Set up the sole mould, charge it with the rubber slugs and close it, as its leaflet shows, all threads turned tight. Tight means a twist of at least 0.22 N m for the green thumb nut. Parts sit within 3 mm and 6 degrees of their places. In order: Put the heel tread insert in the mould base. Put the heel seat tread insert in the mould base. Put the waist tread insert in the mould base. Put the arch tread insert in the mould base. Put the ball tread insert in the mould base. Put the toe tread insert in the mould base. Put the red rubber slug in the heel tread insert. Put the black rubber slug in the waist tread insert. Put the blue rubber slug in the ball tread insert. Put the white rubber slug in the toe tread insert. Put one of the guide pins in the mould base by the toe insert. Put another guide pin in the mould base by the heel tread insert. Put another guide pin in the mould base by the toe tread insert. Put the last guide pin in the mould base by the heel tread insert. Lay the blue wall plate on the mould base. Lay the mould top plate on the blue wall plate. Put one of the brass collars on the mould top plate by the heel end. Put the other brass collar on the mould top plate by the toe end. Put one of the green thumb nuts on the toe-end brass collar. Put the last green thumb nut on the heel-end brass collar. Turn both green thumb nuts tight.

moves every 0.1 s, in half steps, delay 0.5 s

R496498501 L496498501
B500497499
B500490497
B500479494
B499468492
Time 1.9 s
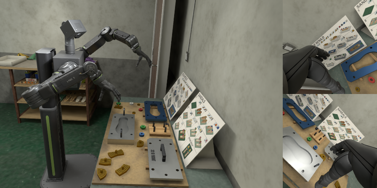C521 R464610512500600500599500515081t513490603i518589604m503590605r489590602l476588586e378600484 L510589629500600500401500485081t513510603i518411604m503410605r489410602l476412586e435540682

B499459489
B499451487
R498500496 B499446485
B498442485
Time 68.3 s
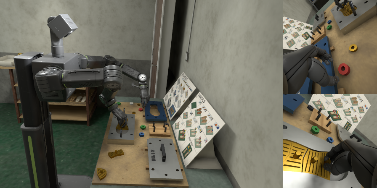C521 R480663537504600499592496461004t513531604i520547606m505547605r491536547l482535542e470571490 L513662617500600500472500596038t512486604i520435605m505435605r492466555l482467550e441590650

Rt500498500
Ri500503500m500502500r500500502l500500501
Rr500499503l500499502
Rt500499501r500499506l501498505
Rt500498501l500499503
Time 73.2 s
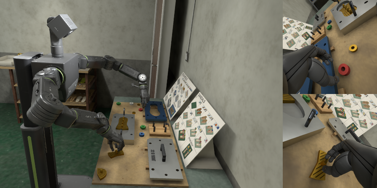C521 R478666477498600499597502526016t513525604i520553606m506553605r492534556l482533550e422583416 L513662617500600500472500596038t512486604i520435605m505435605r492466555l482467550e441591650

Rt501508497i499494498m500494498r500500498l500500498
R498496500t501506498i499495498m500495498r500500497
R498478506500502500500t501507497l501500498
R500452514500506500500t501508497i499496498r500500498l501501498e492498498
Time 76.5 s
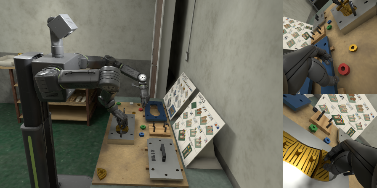C521 R481660528501600498598498481004t513531604i520548606m505547606r492535548l482535543e468569475 L513662617500600500472500596038t512486604i520435605m505435605r492466555l482467550e441591650

Rt500499500i500503500m500503500
Rt500498500i500503500m500503500
Rt500496500i500504500m500505500
hold
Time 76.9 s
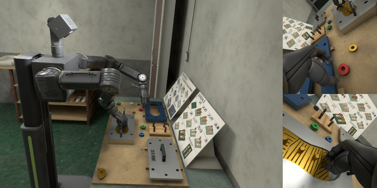C521 R481663528501600498598498481005t513530604i521548606m505547605r491536547l482535543e469572476 L513662617500600500472500596038t512486604i520435605m505435605r492466555l482467550e441591650

Rt500498500i499503500r500500502l500499503
Ri499501500r500498503
Rr499499505l500498505
Rr499499503l500499503
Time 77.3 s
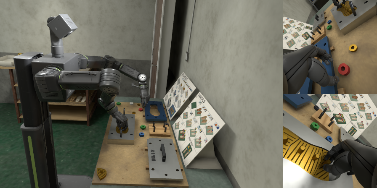C521 R481663528501600498598498481010t513528604i521551606m505551606r492535548l482535543e469572476 L513662617500600500472500596038t512486604i520435605m505435605r492466555l482467550e441591650

Rr500499503l500500503
Rr500500502l500500501
Rl501500501
Rr500501502l501500502
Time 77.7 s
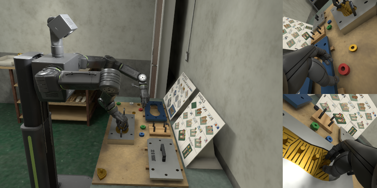C521 R481663528501600498598498481016t513525604i520554606m506554606r492534550l482534545e469572476 L513662617500600500472500596038t512486604i520435605m505435605r492466555l482467550e441591650

hold
R498486498l500500501e498486502
R498462494500496500500e494464490
R496430480500484500500e481436466
R493400460500466500500e462406421
R488396426500450502500e435406369
R482412392500438504500e402448306
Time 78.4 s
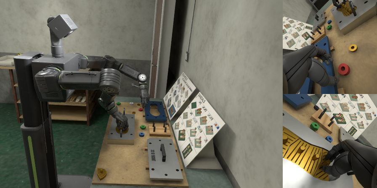C521 R481663528501600498598498481016t513525604i520554606m506554606r492534555l482533550e469572476 L513662617500600500472500596038t512486604i520435605m505435605r492466555l482467550e441591650

R479444364500434504500e365510265
R477472347500434502500e325564258
R476490341500436502500e289594281
R476498339498438502500e268616327
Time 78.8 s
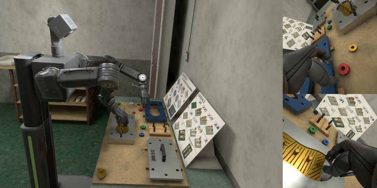C521 R481654525502600498599498488016t513525604i520554606m506554606r492534555l482533550e466563471 L513662617500600500472500596038t512486604i520435605m505435605r492466555l482467550e441591650

R476502341498436502500e269624377
R475508343500436500500
R477520343502434500500
R477534343502434500500e382550485
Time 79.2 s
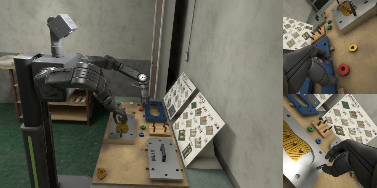C521 R478643506500600498597500524016t513525604i520554606m506554606r492534555l482533550e447559436 L513662617500600500472500596038t512486604i520435605m505435605r492466555l482467550e441591650

R479550350500434500500e434520495
R479564354500436500500e476498497
R481570370500440500500
R484564392500448500500
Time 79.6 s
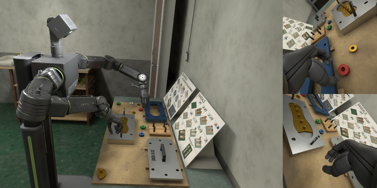C521 R474643480499600497582502556016t513525604i520554606m506554606r492534555l482533550e409579412 L513661617500600500472500596038t512486604i520435605m505435605r492466555l482467550e441591650

R488546424498462500500
R493526458498478500500
hold
hold
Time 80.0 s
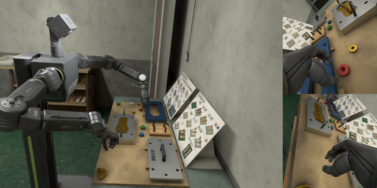C521 R471650454500600498557501582016t513525604i520554606m506554606r492534555l482533550e393585410 L513661617500600500472500596038t512486604i520435605m505435605r492466555l482467550e441591650

hold
hold
R498498500
hold
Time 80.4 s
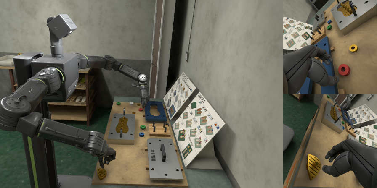C521 R469659439500600499536501593016t513525604i520554606m506554606r492534555l482533550e396584410 L513661617500600500472500596038t512486604i520435605m505435605r492466555l482467550e441591650

R490508502
R478524506
R474540507
R478548508
R486542506t500504500i500494500m500494500
R492526502
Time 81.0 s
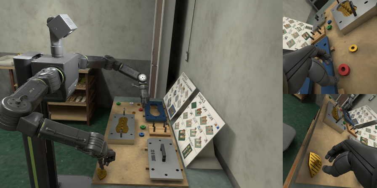C521 R469659439500600498534502594016t513525604i520554606m506554606r492534555l482533550e397584410 L513661617500600500472500596038t512486604i520435605m505435605r492466555l482467550e441591650

Rt500504500i500493499m500494499
R496502500t500504500i500498499m500499499
Rt500504500
Rt500503499i500497499m500498499
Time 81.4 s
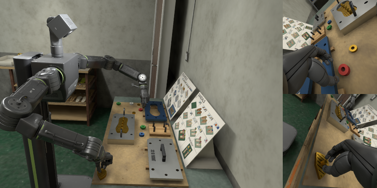C521 R466666440500600498534502594016t513525604i520554606m506554606r492534555l482533550e396585410 L513661617500600500472500596038t512486604i520435605m505435605r492466555l482467550e441591650

Rt501507498i499494499m499495499r500500498l500500499
Rt501510496i499492498m499493498l500500498
R502486500500504500500r500500497l501500498
R504460500500510500500t501512496i498493498m500494498l501500498
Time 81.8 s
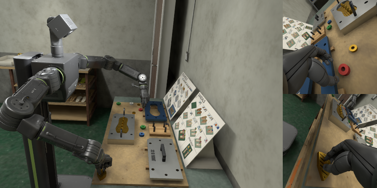C521 R465668440500600498534502594007t513529605i520549605m506549605r492534555l482533550e398585410 L513661617500600500472500596038t512486604i520435605m505435605r492466555l482467550e441591650

R514422498500524500500r500500498l501500498
R524382497500542500500r500500498l500500498
R534360507500562500500r500500498l500500498
R539358533498578500500
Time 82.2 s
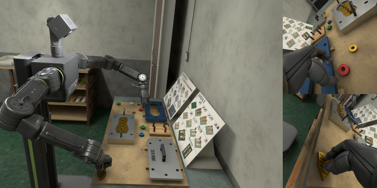C521 R465668440500600498534502594004t513530604i520547605m505547605r492534554l482533549e398585410 L513661617500600500472500596038t512486604i520435605m505435605r492466555l482467550e441591650

R542384573498584500500r500500498l500500498
R541424615500584500500
R539460645502580500500
R534482661502576498500r500501498l500501499
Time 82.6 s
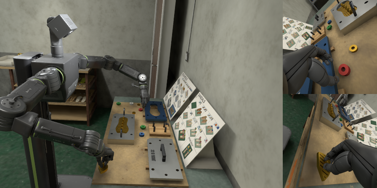C521 R468655439500600498549502587004t513531604i520547606m505547605r492534551l483533546e392585410 L513661617500600500472500596038t512486604i520435605m505435605r492466555l482467550e441591650

R532492665502574496500
R532496667502574494500
R534496667502574494500
R534496669504574496500r499501499l500501499e734476611 Le502500498
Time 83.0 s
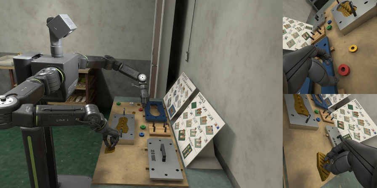C521 R475638451498600497582504557004t513531604i520547606m505547605r492534549l482533544e388584410 L513661617500600500472500596038t512486604i520435605m505435605r492466555l482467550e441591650

R530500671504574498500e734422665
R528504667502576498500e713366721
R513528644498580498500e670360752
R494566610496582496500e620404751
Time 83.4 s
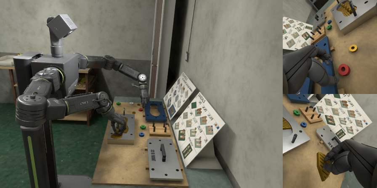C521 R481637478497600497598504519004t513531604i520547606m505547605r492535548l482534544e411581412 L513661617500600500472500596038t512486604i520435605m505435605r492466555l482467550e441591650

R474594573498576496500e579466716
R465600541500564496500e550510661
R470578517500544498500e528524603
R480546504500524500500
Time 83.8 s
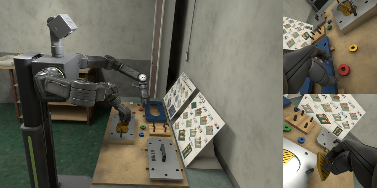C521 R486638506496600501597504477004t513531604i520547606m505547605r491535547l482535543e449572435 L513662617500600500472500596038t512486604i520435605m505435605r492466555l482467550e441591650

R490518500500510500500
hold
hold
hold
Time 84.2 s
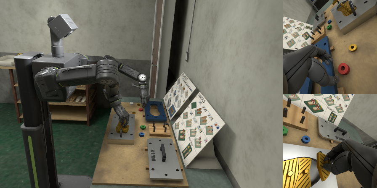C521 R483653519498600500580502439004t513531604i520547606m505547605r491535547l482535543e466561472 L513662618500600500472500596038t512486604i520435605m505435605r492466555l482467550e441591650

R496500500496498494500e502498518
R496504502492498488500e503494540
R496514502492498488500
R496522502 L496500498
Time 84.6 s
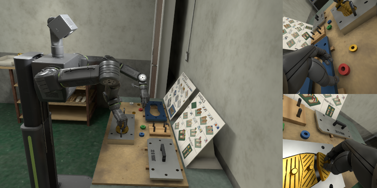C521 R481657519498600500575501434004t513531604i520547606m505547605r491535547l482535543e468563478 L513661617500600500472500596038t512486604i520435605m505435605r492466555l482467550e441591650

R496524500t500511496i499492497r500501500 L486516496
R498522496 L476532491
R498516498 L474546491
R498512498 L480548494
L490534496
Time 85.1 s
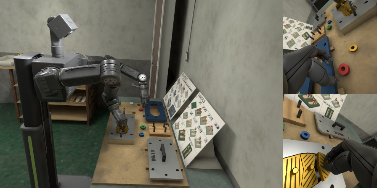C521 R481658519503600497575496434004t513531604i520547606m505547605r491535547l482535543e468563483 L513662617500600500472500596038t512486604i520435605m505435605r492466555l482467550e441591650

L494518498
hold
R498500498t500508497i498495498m500496498 Lt500497500i500502500m500502500
Rt500503499i499498499m500499499 Lt500495500i500505500m500505500
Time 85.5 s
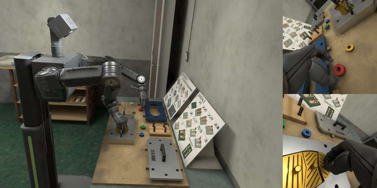C521 R481662519504600496575495435004t513531604i521547606m505547605r491536547l482535543e469566485 L511666616500600500472500596038t512486604i520435605m505435605r492466555l482467550e440592650

Rt500499500i500501500m500501500
Rt500499500i500501500m500502500 Lt500496500i500504500m500505500
Rt500498500i500502500m500502500 Lt500497500i500504500m500505500
Rt500498500i500502500m500503500 Lt500497500i500504500m500505500
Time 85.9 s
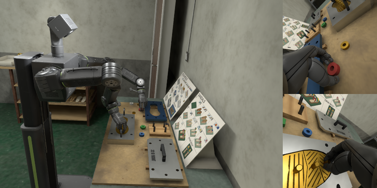C521 R481663519504600496575495435004t513531604i521547606m505547605r491536547l482535543e469567485 L510671616500600500472500596038t512486604i520435605m505435605r492466555l482467550e439595650

Rt500495500i500506500m500506500r500499501l500499501 Lt500501500i500505500m500499500
Rt500497500m500505500r500500503 Lt501497500i499500500m500501500
Ri500503500m500503500r500499503l500498504 Lt501492499i499501500m500503499r500500499l500500499
Rr500498504l500499503 Lt501490498i499501499r500500497l501500498
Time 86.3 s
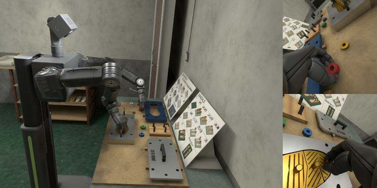C521 R481663519504600496575495435007t513529604i521548606m505548605r491536547l482535543e469567485 L509671616500600500472500596029t512481604i520440605m505440605r492466555l482467550e439595650

R498498498r500498505l501499505 Lt501493499
Ri499500500r500499504 Lt500493499i500504499m500504499l501500498
Rr500500503l501500503 Lr500500498l500500498
Lt500492498i499505499m499505498r500500498l500500498
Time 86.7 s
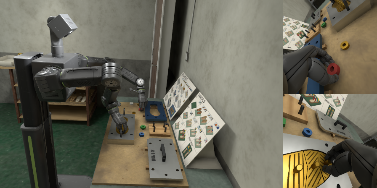C521 R481663519504600496575495435016t513525604i521553606m505553605r492535548l482534543e469567485 L510671616500600500472500596028t512482604i520443605m506442605r492466555l482467550e439595650

Rr500500501 Lt500491498i499505499m499506498r500500498l500500498
Lr500500498l500500498
Lt501490498r500500498
R498488498e498488500 L496486494t501486497i499507499m500507498r500499498l500499498
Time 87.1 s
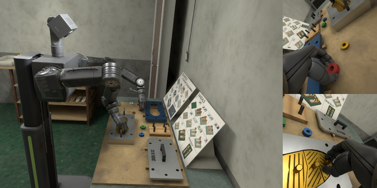C521 R481663519504600496575495435017t513525604i520554606m505554605r492534554l482533548e469567485 L510671616500600500472500596025t513480604i520442605m506442605r492466553l483467548e439595650

R500470498e494472496 L494466490500496500500t501484495i499508498m500508497e498476508
R512444490502496500500t500496500i500504500m500504500e486448480 L487438476500490500500t501483495r500499499
R530418481502490502500 L475410457500480500500t501483495i499509498m500509497r500499499l500499499
R553408467502486504500t500495500i500505500m500505500e469416437 L463392437500472500500t501482495m500510497
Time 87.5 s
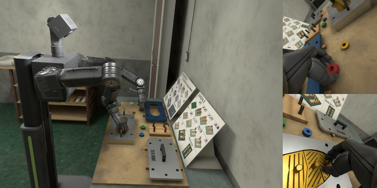C521 R481663519504600496575495435017t513525604i520554606m505554605r492534555l482533550e469567485 L510671616500600500472500596024t512480604i520443605m505443605r492467550l482467545e439595650

R575414454504482506500t500494500i500506500m500506500e464424427 L456384423500468500500t502481495i499510498
R593438444504482506500t500496500i500504500m500504500e468448427 L450394409498466500500r499499499l500499500
R605466438504480506500t500494500i500506500m500505500e478492419 L444410397498464500500t502481494i499509497
R603490440502484506500e490530420 L437436385498462502500
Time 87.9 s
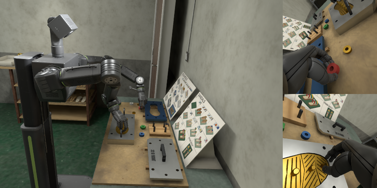C521 R483658519504600497576495435020t513523604i520556606m505556605r492534555l482533550e468563484 L509665614500600500469500595023t512479604i520443605m505443605r492466548l482466544e438592652

R587502448502486504500e498550430 L431460374498462502500
R561508461e499546448 L427480368498464502500
R533506477502494500500 L425496368498464500500
L431522378498464500500
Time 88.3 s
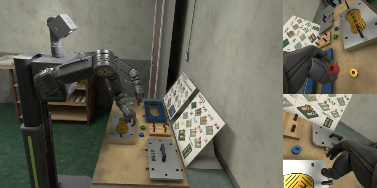C521 R495645512500600499582499443032t513518604i520562606m505562605r492534555l482533550e463551473 L502647602501600501452500588022t512479604i520444606m505444605r492465547l482465543e432580657

L442556399498462500500
L458578423496464498500
L473584447496470498500
L483566470496480498500
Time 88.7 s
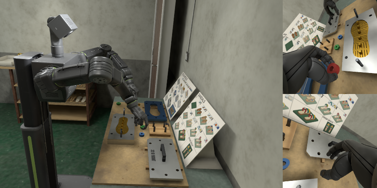C521 R509645504498600500586502449038t512514604i520565606m505565605r492534555l482533550e461556461 L491641582500600501435499576022t512478604i520444605m505444605r491464547l482465543e433571656

L490538486
L494516496500494500500
L498502498500498500500
hold
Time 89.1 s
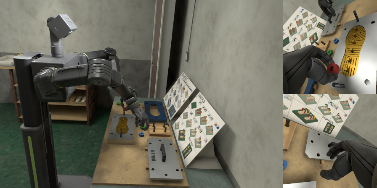C521 R510645504498600500587502450038t512514604i520565606m505565605r492534555l482533550e461558459 L482650566500600501421499561022t512478604i520444605m505444605r491464547l482465543e443576648

hold
hold
R498498500 L498500500
R498498502
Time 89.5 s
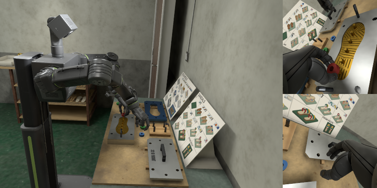C521 R510645504498600500587502450038t512514604i520565606m505565605r492534555l482533550e461558459 L480656563500600500417500556022t512478604i520444605m505444605r491464547l482465543e446584645

L498500502
hold
hold
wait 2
L498502498500500496500t503472489i498514495m499515493
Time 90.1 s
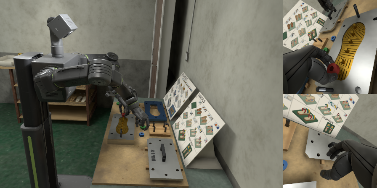C521 R510645504498600500587502450038t512514604i520565606m505565605r492534555l482533550e461558459 L481656563500600500417500556022t512478604i520444605m505444605r491464547l482465543e447584645

L496508496498500494500t505464483i497518493m499519491
L494518496i497519493
L496528498t505463482m500520491
L498534500i498519493
L498538500
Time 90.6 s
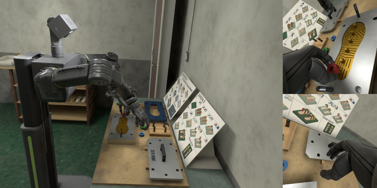C521 R510645504498600500587502450038t512514604i520565606m505565605r492534555l482533550e461558460 L481656563500600500417500556022t512478604i520444605m505444605r491464547l482465543e446584645

L498540500
L496544500
L498538502
hold
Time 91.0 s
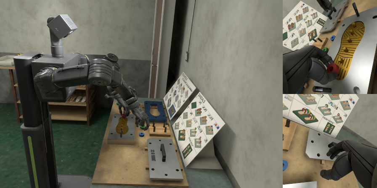C521 R510645504498600500587502450038t512514604i520565606m505565605r492534555l482533550e461558460 L481659563502600499417503556020t512477604i519445605m506445605r491464547l482465543e446587645

hold
L498524504
L498512504e504498494
L498500504t507470489i497513496m496516494e502490500
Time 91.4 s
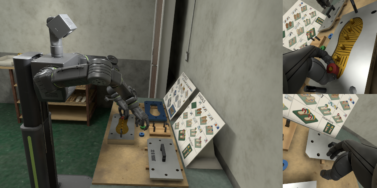C521 R509645504498600501587502450038t512514604i520565606m505565605r492534555l482533550e461558460 L481663562503600499417503556020t508478604i521447605m509444605r491464547l482465543e446591644

L498496504t502489498i499505499m498506499
Lt499500500i500499500m501500500
Lt500501500m501499500
Lt499501499i500499499m501499499
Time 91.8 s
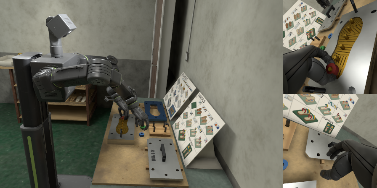C521 R509645504498600501587502450038t512514604i520565606m505565605r492534555l482533550e461558460 L480664562503600499417503556021t508479604i521447604m509444605r491464547l482465543e446591644

Lt499502499i499498499m500499499
Lt500506500i499495500m500496499r500501501l500501501
Lt502508501i499492501m498494500r500501504l500500502
Lt503508501i499492501m497495500r500501503l500501503
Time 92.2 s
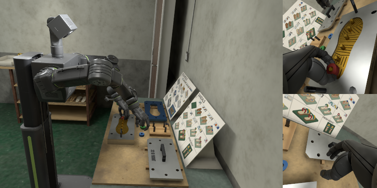C521 R510645504498600501587502450038t512514604i520565606m505565605r492534555l482533550e461558460 L481663562503600499417503556024t508480604i521445605m508443606r491464547l482465543e447589644

Lt504508501i499497500m497499500r500501506l501502503
Lt504508501m498501500l501502504
Li500502500l500500502
Lt503508501r500500502l500500502
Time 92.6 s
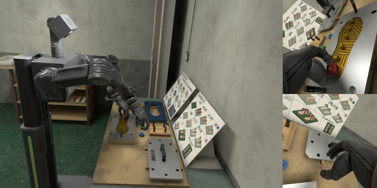C521 R510645504498600501587502450038t512514604i520565606m505565605r492534555l482533550e461558459 L480663563503600499417503556027t509480603i521442604m509440605r491464547l482465543e447589644

Lt502508501
Lt501508501l501501502
Lt501509501
Lt500509501
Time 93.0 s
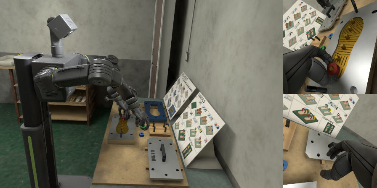C521 R510645504498600501587502450038t512514604i520565606m505565605r492534555l482533550e461558459 L481663563503600499417503556034t512482604i520436605m506436605r491466553l482467547e447589645

L496490500
L496466500500498500500
L518450502500492500500t499510501i500499500
L556448503500484500500t499501500
L600462502500478500500t499496499e529468471
L630478501500474502500t499494499e541472453
L646490501500474502500t500493499i499503500m499503500l500500499
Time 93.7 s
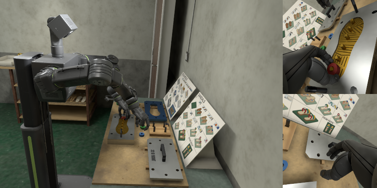C521 R510645504498600501587502450038t512514604i520565606m505565605r492534555l482533550e461558459 L481663563503600499417503556034t514483604i520437605m506437605r491466555l482468550e447589644

L652494503500472500500t500498500i500499500m499499500l500499500
L654496505500472500500
L654496505500472500500e548502419
L654498505500472500500t500501500
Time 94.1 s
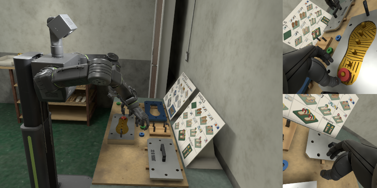C521 R510645504498600500587502450038t512514604i520565606m505565605r492534555l482533550e461558460 L488655563502600499413502550041t513490605i520436605m506437605r491466555l482468550e448584643

L654498503500474498500
L652502503500472498500m500499500
L650506503502472498500
L620520503502474498500
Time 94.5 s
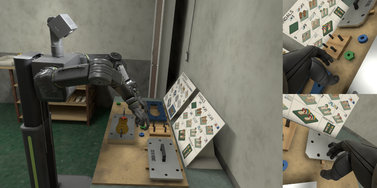C521 R510645504498600500587502450038t512514604i520565606m505565605r492534555l482533550e461557460 L513654564501600500407501536036t513485604i520436605m505437605r491466555l482467550e455582634

L574542502500478498500
L532548503500484498500
L508536502
hold
